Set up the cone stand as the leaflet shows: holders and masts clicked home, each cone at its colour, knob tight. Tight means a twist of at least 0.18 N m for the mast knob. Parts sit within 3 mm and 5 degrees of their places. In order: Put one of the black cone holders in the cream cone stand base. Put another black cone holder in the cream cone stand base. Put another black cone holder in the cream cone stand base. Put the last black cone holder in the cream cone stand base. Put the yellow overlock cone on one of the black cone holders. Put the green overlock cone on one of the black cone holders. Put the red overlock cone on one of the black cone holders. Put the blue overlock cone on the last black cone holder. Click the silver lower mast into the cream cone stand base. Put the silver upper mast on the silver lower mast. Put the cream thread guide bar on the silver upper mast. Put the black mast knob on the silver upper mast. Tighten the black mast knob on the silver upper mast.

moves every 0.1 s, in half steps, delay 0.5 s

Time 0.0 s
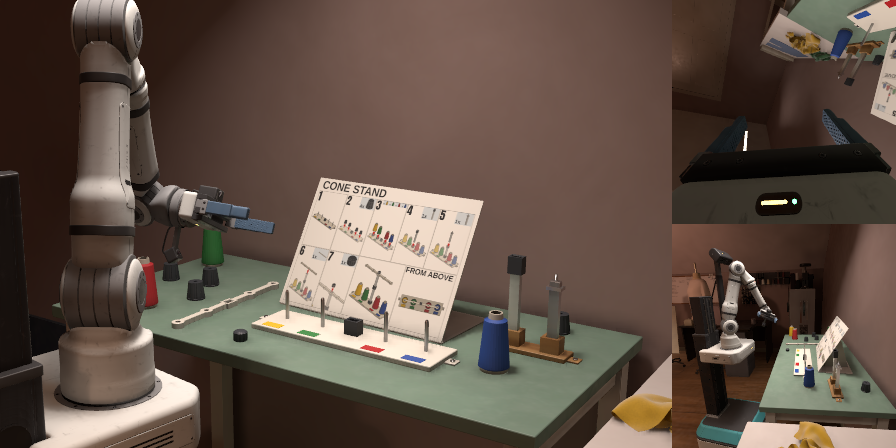C513 R469594650593507464530542586110e413511619

hold
B500500498
B500500491
B500500481
B500500468
B500500456
R502500499 B500500445
B499500433
B499500422
B500499411
R502500499 B500499403
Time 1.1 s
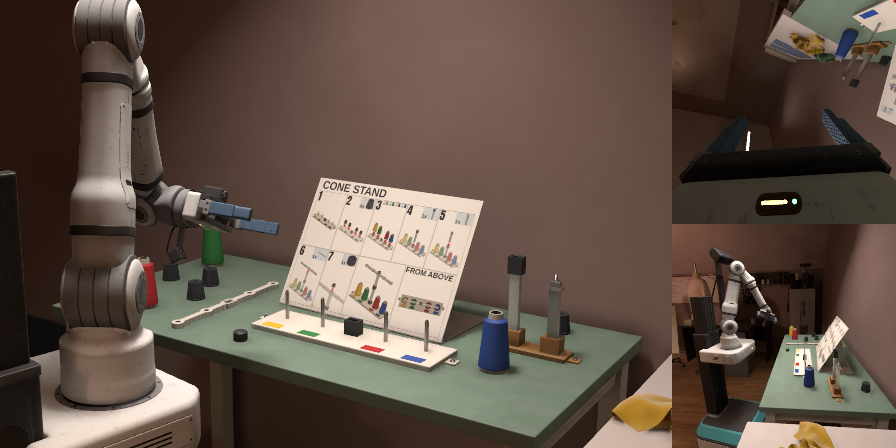C513 R471594647592507461533542585110e414511619

B499500396
B500499388
R502502499500502500500 B500498382
B499499376
B499499374
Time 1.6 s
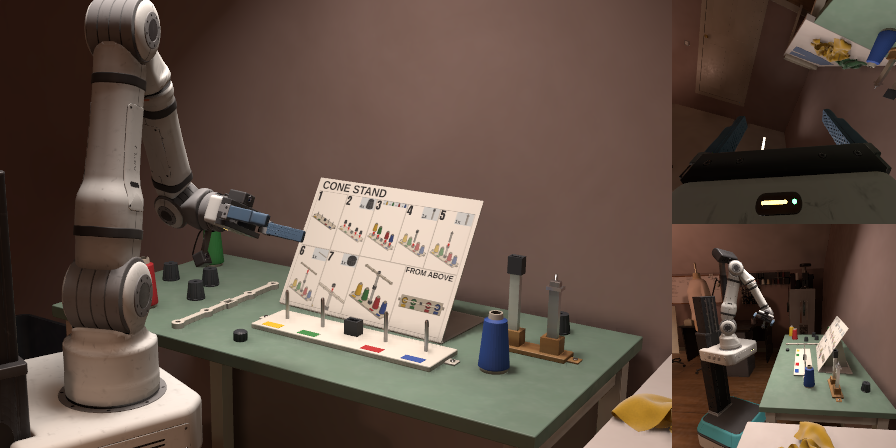C513 R482594634583507445548542577110e419511617

B500496377
B499498379
B498498378
B502493388
B500496397
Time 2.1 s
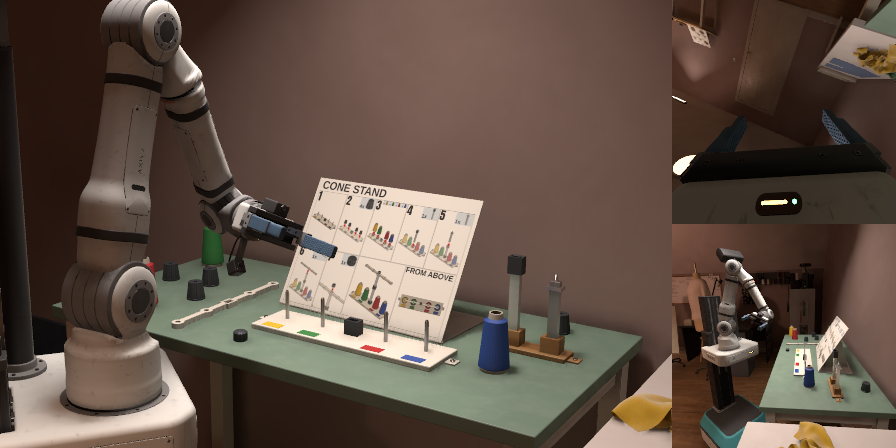C513 R492594610564507423568542560110e427511612

B498497403
B500492418
B499492424
R499498504 B496494429
R495496511 B497490441
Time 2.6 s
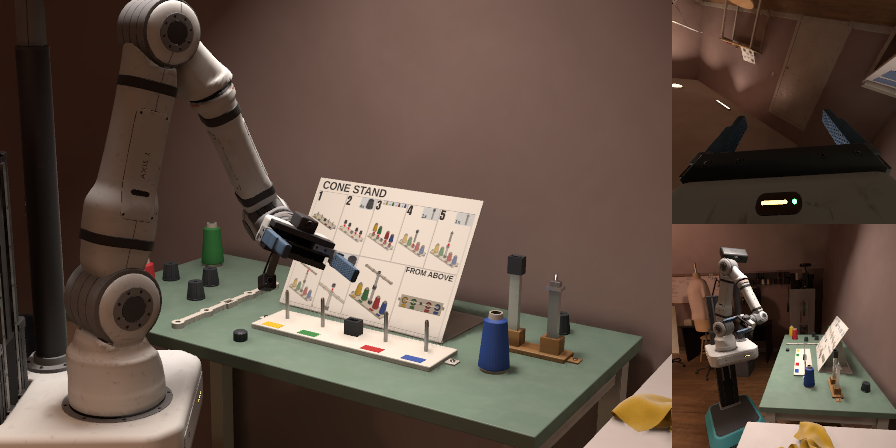C513 R497594579536508407583542536110e435511602

R504502493 B496490450
R500500500500498500500 B495491456
B497489468
hold
R502502501 B501489489
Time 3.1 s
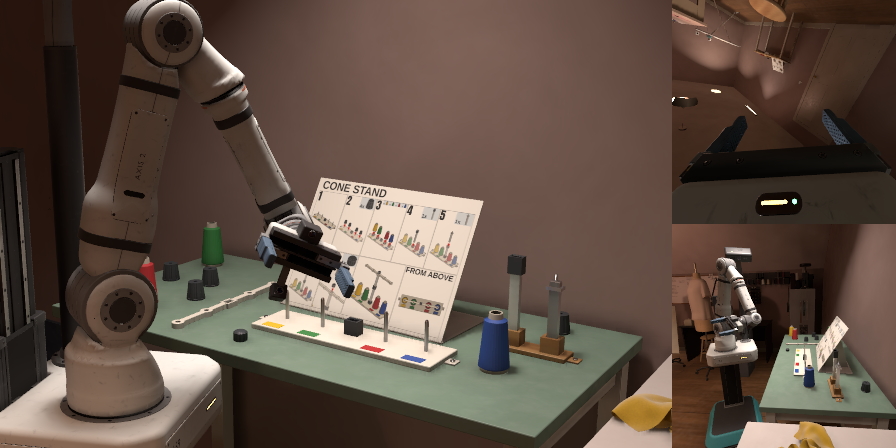C513 R493593562516506401589541517110e439511596

R498498508 B508489493
B516489500
B523491510
B529492515
B535492517
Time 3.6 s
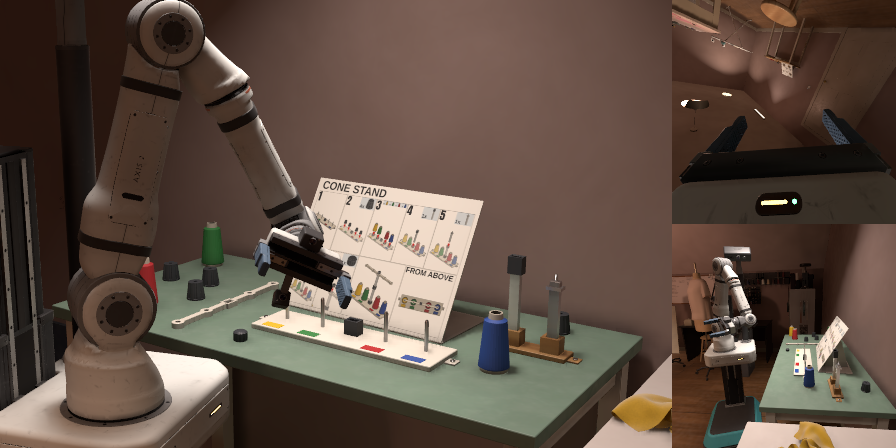C513 R492594554508507401590542510110e439511592

B540493518
B545494518
R500500500 B549495518
B552495518
B553496518
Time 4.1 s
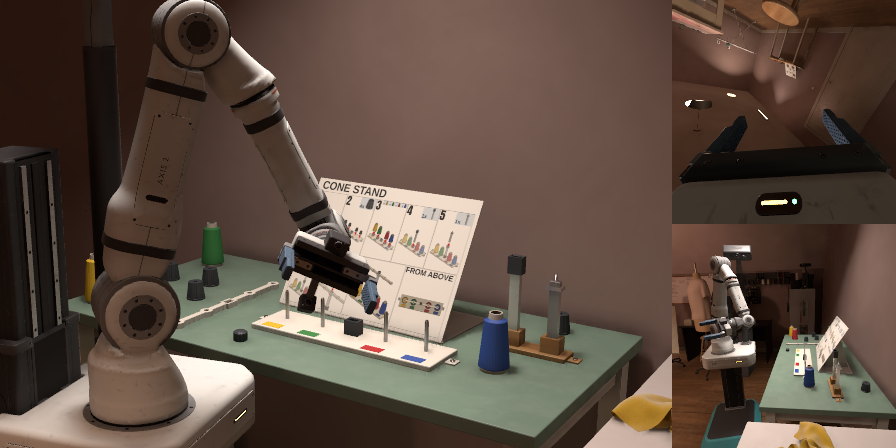C513 R502593546504507400591541507110e450511587

B553497518
B553498518
B551498518
B548499518
B545500518
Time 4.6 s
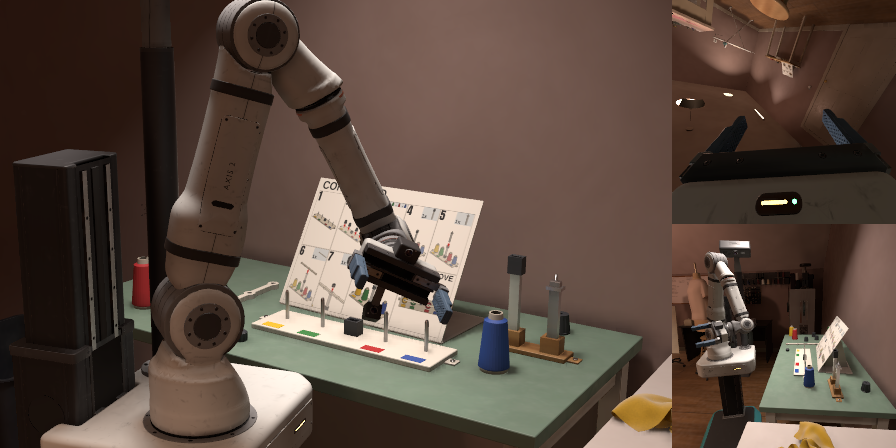C513 R527594537504507400591542506110e474511578

B540500518
B534500518
B528501518
B522501518
B515501516
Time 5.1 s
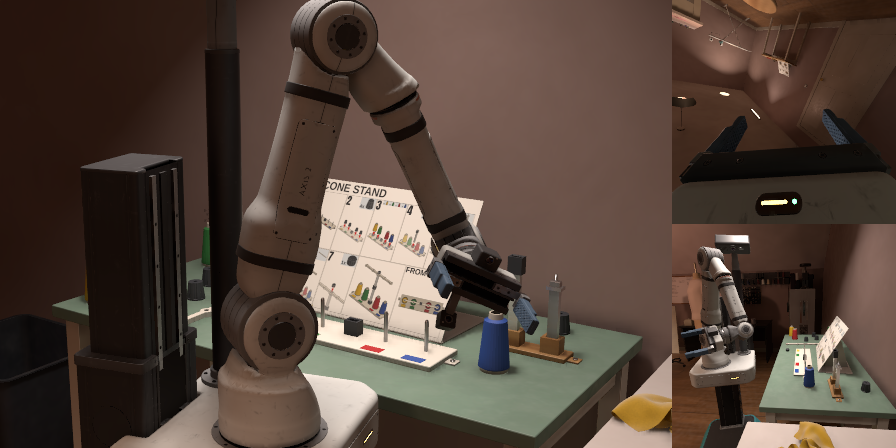C513 R552594529504507400591542506110e500511569

hold
hold
hold
hold
hold
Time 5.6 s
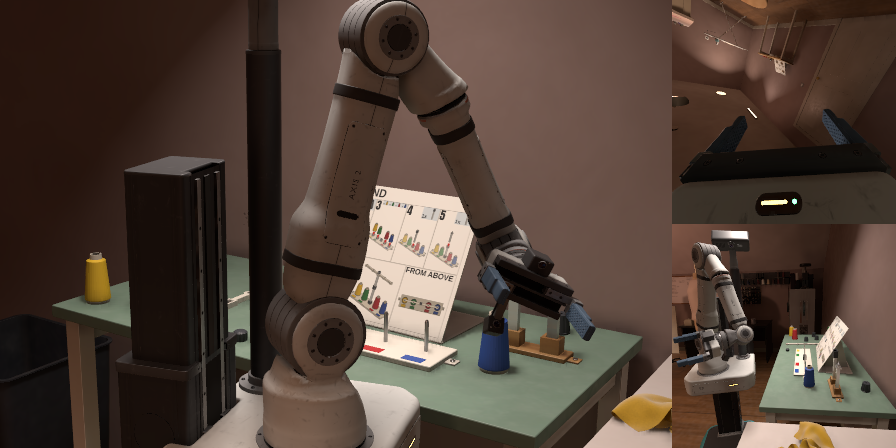C513 R568594524505507400591542507110e516511564

hold
hold
R500502500 B500500500
R500508500e500508500
R500520500e498520499
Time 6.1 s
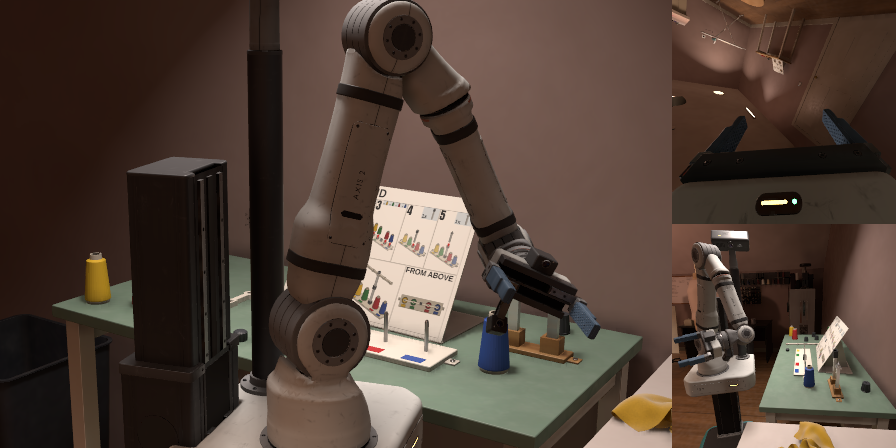C513 R569594525506507400591542509110e517511564

R500532500e498534499
R500542500e502542501
R500552500e509546505
R500552500e509546505
R500548500e506544502
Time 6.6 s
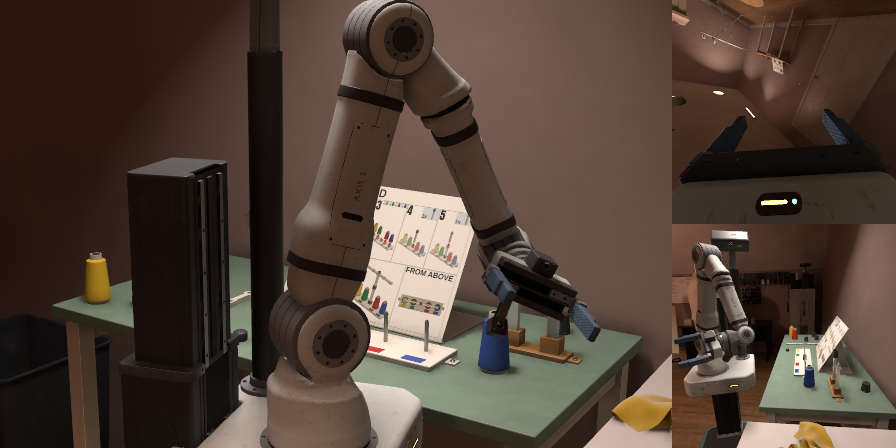C513 R569595525506507400591542509110e518511564

R500540500e498542499
R500540500e496542499
R500542500e498542499
R500542500e500542500
R500542500e502542501
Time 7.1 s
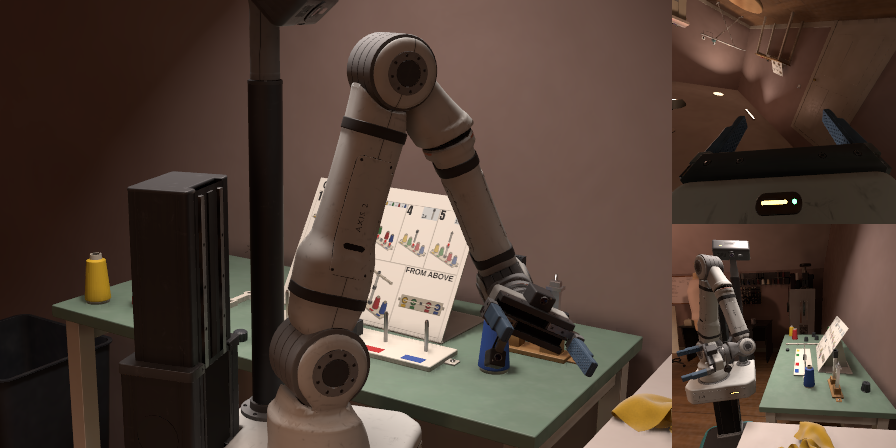C513 R569607525506507400591542509110e519522565

R500540500e498542499
R500542500e498542499
R500540500e498542499
R500542500e500542500
R500542500e500542500
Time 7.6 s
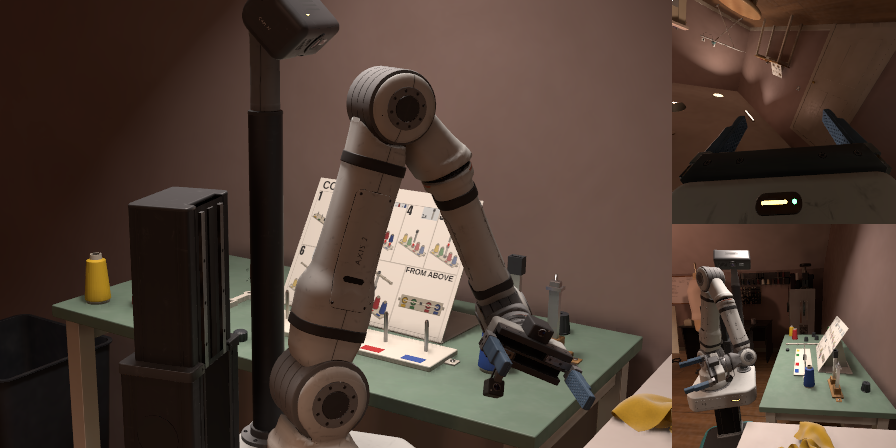C513 R568618525506507400591542509110e519533565

R500542500e500542500
R500538500e496542499
R500532500e489540495
R500520500e487530494
hold
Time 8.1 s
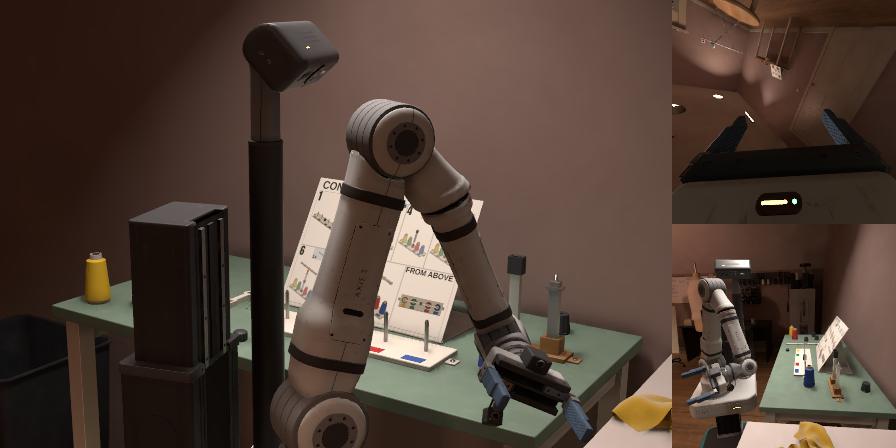C513 R568630525506507400591542509110e519544564

hold
hold
hold
hold
R514502523502500501460
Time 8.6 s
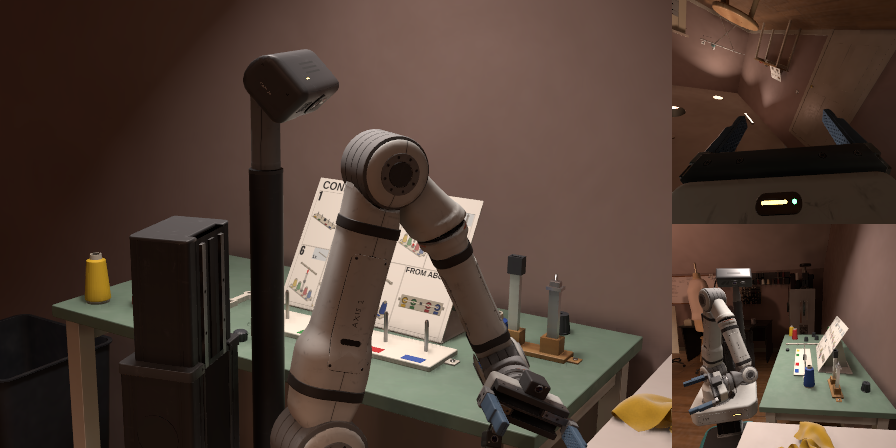C513 R569637525506507400591542509110e517554564

R532502547506498500460
R546506571515498500460
R551508583523496498461
R553508590530494498500
R549510589536494498500
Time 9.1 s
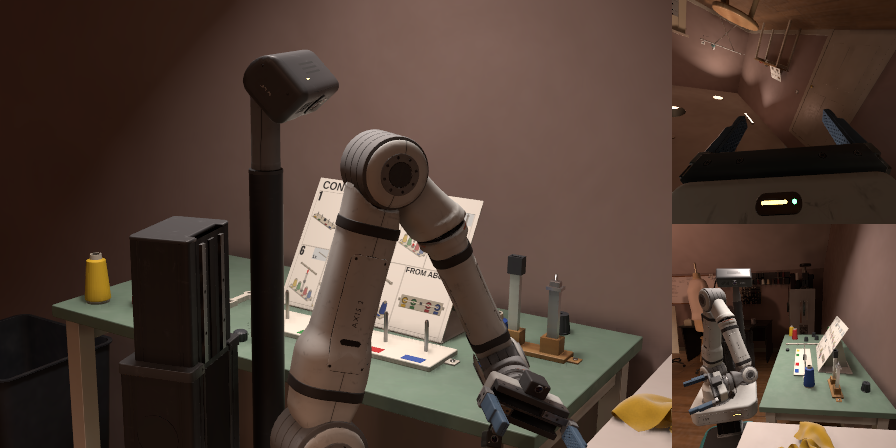C513 R569638525506507400591542509110e517555564

R546510586538494498500
R544510587537494500500
R543510589539496501500
R541510591539496501500
R540510593539496503500
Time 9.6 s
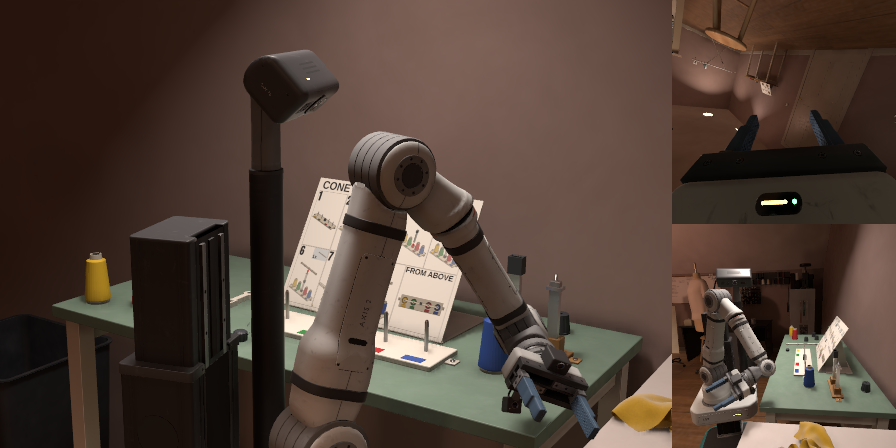C513 R582639546510525404591538519070e520556569

R538510594539496503500
R540508594539496503500
R537508596541496503500
R537508596540498505500
R535508597538498505500
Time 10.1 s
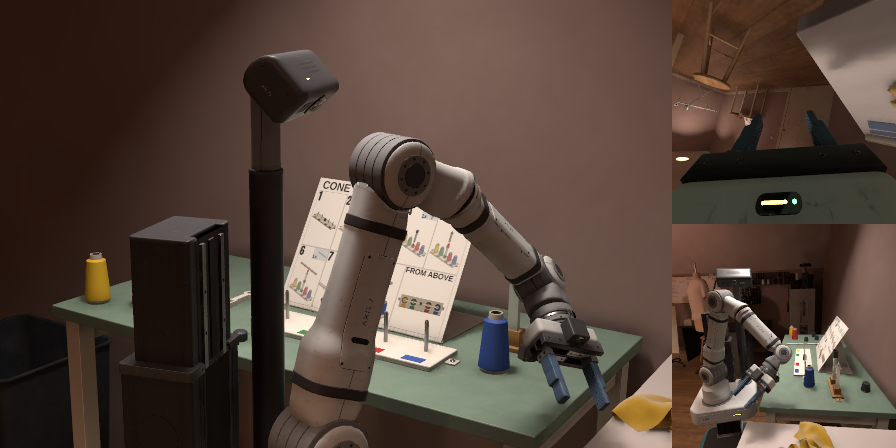C513 R593642569513556418590528534062e521557572

R534506599538498507500
R532506599540498507500
R532506599539498509500
R530504600539500509500
R529504602538500511500
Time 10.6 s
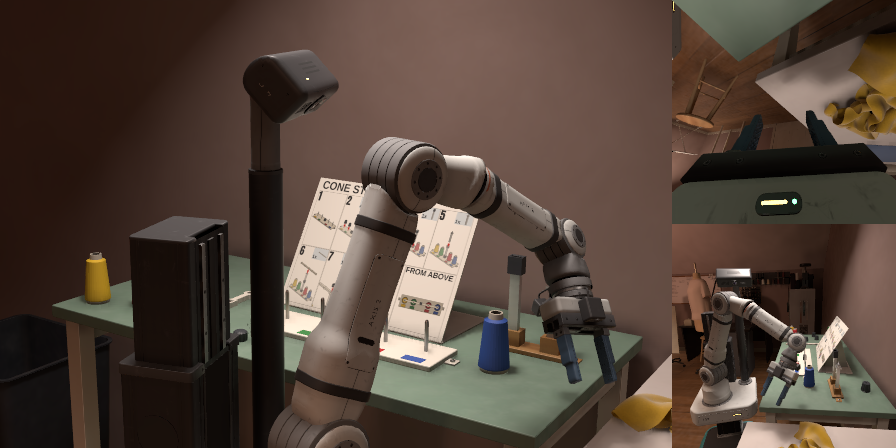C513 R604644594513581442588517544062e525559576

R529504602538500511500
R527504601538500513500
R525502603538500513500
R523500602538500513500
R520500604537500515500
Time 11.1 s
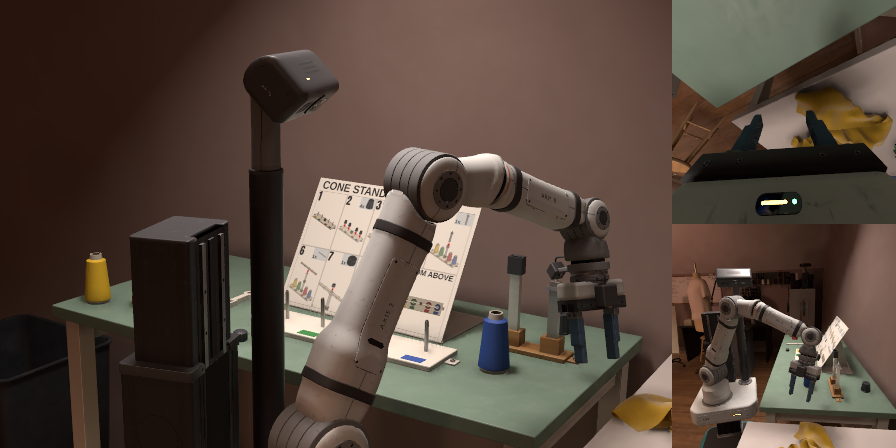C513 R612646620507596473587507549062e533563582

R516498604537500517500
R514500604534500518500
R512498605534500518500
R507498606536500519500
R501498604536500519500
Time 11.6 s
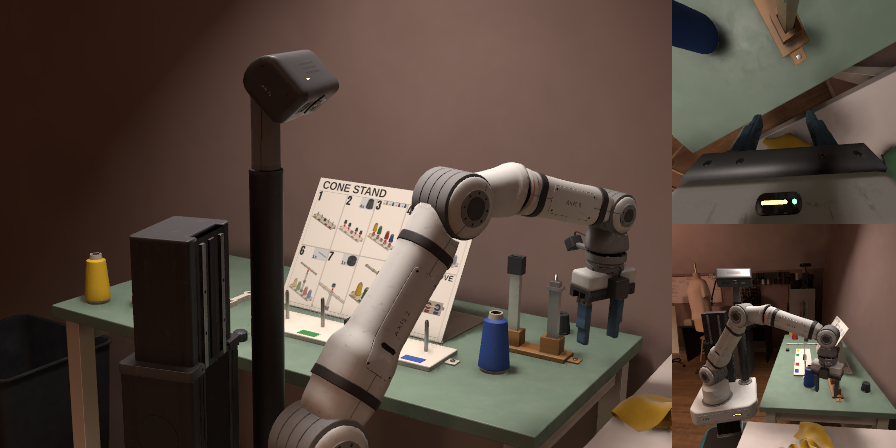C513 R619647647497600506587500550062e544572590

R495498605534500520500
R488498607531500521500
R482500607529500521500
R473504602524500517500
R467510595519500514500
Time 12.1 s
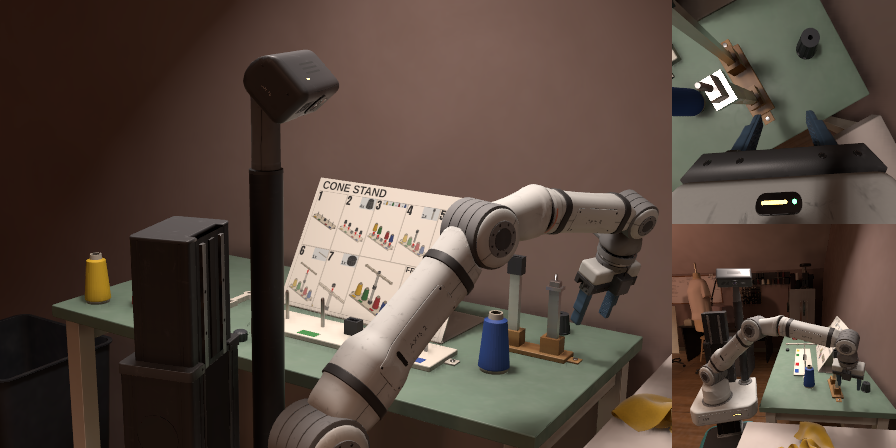C513 R622646675481592536587498550062e556585599

R468518574
R474522553505500504500
R486514527
R495506509
hold
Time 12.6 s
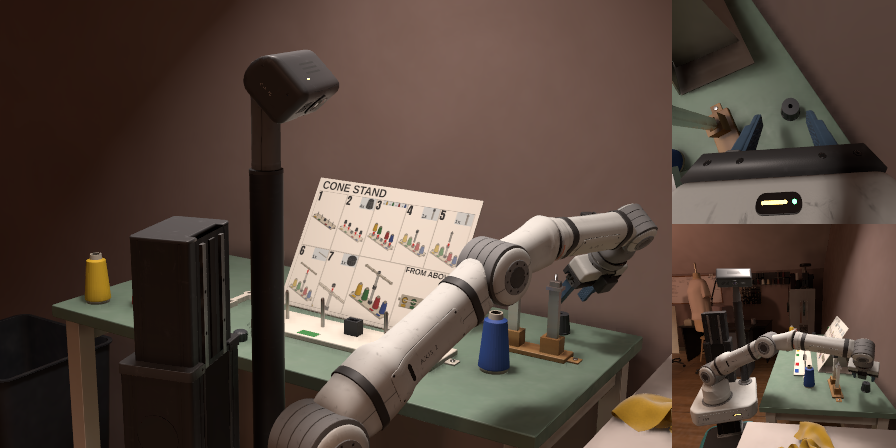C513 R618647702468576556587500550062e564603610

hold
R514506481500512500500
R525512463500522500500
R525520463500524500500
R518536482500520500500
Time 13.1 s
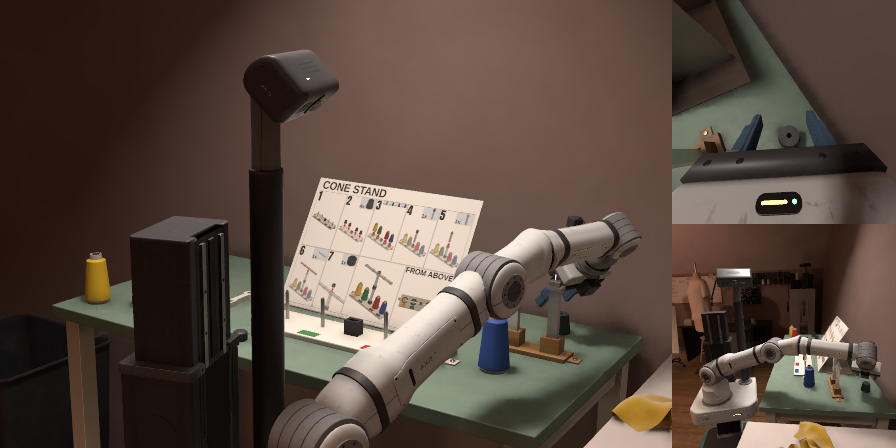C513 R614651712466573559586500550062e563611616

R505544504500514500500
R495540517
R491536524
R492528521
R495514511
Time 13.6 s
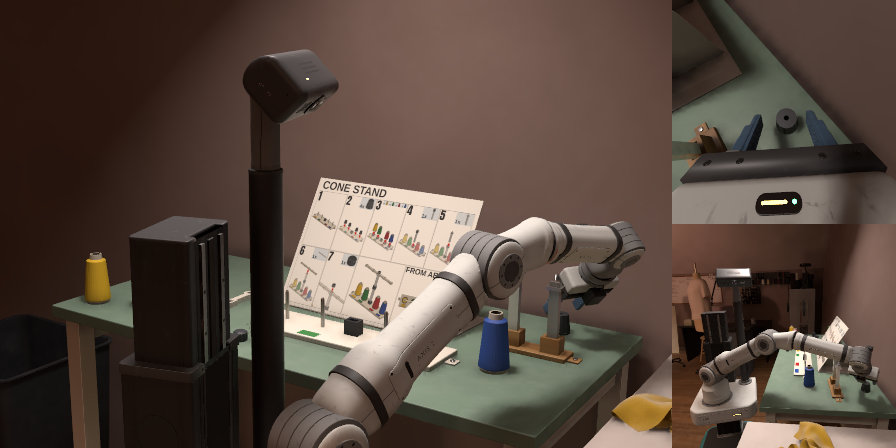C513 R618654706474573563593500538062e561601610

hold
R500500500
R500498500500500500460
R500498500500500500460
R500500500500500500460
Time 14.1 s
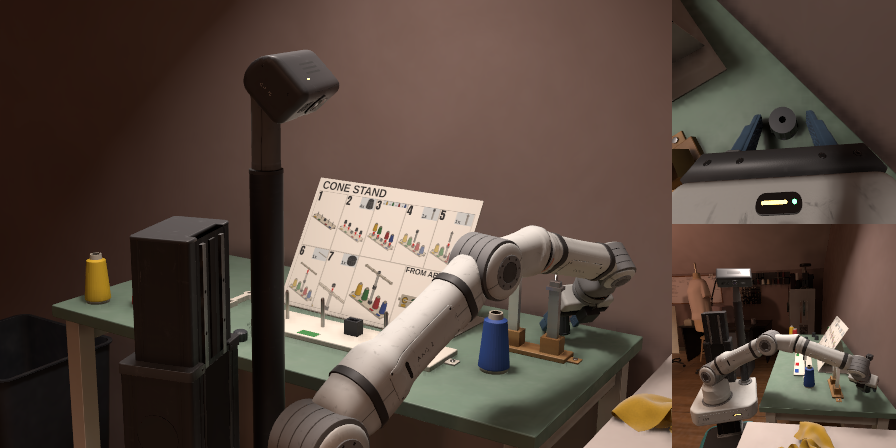C513 R617663710477573564594500534062e561602612

R500500500500500500460
R500500500500500500460
R500500500500500500490
R500500500500500500490
R500500500500500500490
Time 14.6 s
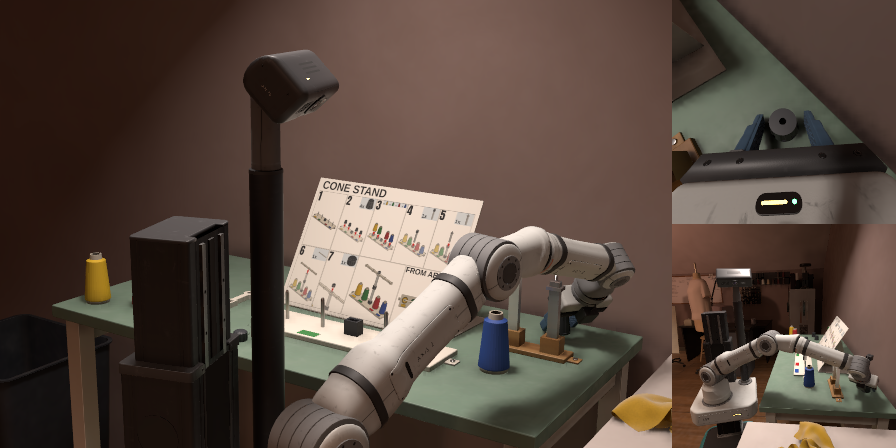C513 R617664710477573564594500534052e561602612

R500500500500500500490
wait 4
R498482501
R497464503
R492444512
R486434521500502500500
R475420530500506500500
R465408534500508500500
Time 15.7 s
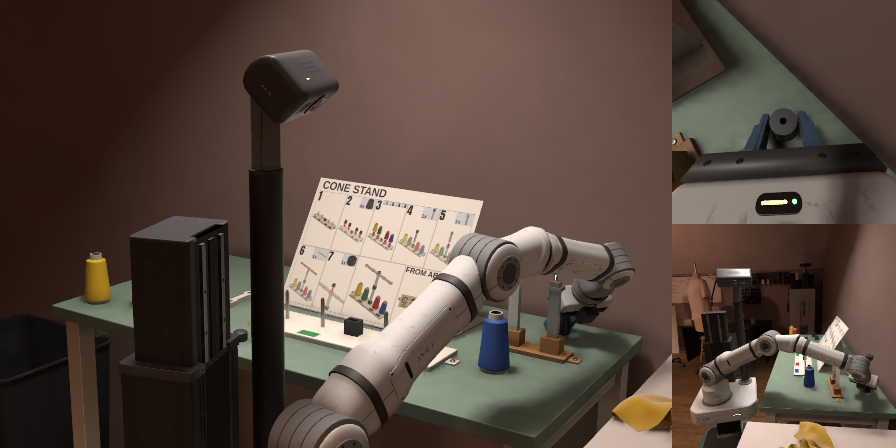C513 R617663710477573564594500534039e561602612

R455408533500510500500
R444412528500510500500
R431418516502510501500
R420430504500510500500
R410444487500510500500
